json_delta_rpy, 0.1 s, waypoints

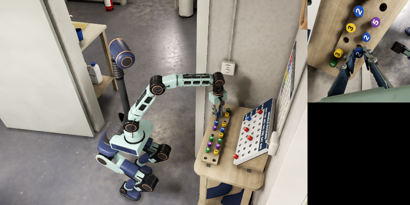R 556 213 859, 5 1 -100, -70 -71 -4, 24. Base. Camera 748 -1003 2115, -34 65 -68, 92 38 -10

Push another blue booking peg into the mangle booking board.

{"arm": {"position": {"x": 11.2, "y": -7.8, "z": 31.3}, "rotation": {"roll": 0.0, "pitch": -12.4, "yaw": 0.0}, "grip": 0.00}, "base": {"forward": -0.3, "left": 0.0, "turn_left": 0.0}}
